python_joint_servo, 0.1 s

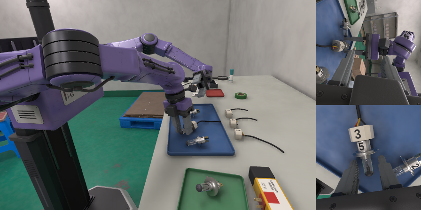R joints 106 13 66 90 74 79 -8, 517 12 34, 18 1 -98, 86 -49 15, 38. L joints 106 40 39 67 58 -100 -18, 569 172 142, -14 -98 -11, -35 -6 93, 52. Torso joints 660. Camera 571 -573 382, -22 90 -38, 97 21 -7
right.servo_j([1.851, 0.222, 1.153, 1.577, 1.285, 1.372, -0.134])
right.gripper.move(0.038)
left.servo_j([1.853, 0.694, 0.682, 1.161, 1.017, -1.739, -0.322])
left.gripper.move(0.052)
torso.move(0.660)

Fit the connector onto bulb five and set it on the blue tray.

right.servo_j([1.860, 0.226, 1.157, 1.583, 1.290, 1.380, -0.137])
left.servo_j([1.854, 0.695, 0.682, 1.162, 1.017, -1.739, -0.322])
